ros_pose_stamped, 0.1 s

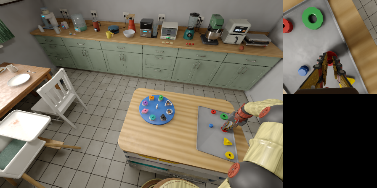R 663 -286 37, 0 0 -100, -41 -91 0, 14. Base. Camera 54 214 916, 62 22 -75, 33 -94 0
pose: {position: {x: 0.6625, y: -0.2862, z: 0.0369}, orientation: {x: 0.978, y: -0.207, z: 0.003, w: 0.000}}
gripper: {position: 0.0139}
base: {forward: 0.0000, left: 0.0000, turn_left: 0.000}

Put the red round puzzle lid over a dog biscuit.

pose: {position: {x: 0.6622, y: -0.2857, z: 0.0409}, orientation: {x: 0.978, y: -0.207, z: 0.003, w: 0.001}}
gripper: {position: 0.0082}
base: {forward: 0.0001, left: 0.0003, turn_left: 0.000}
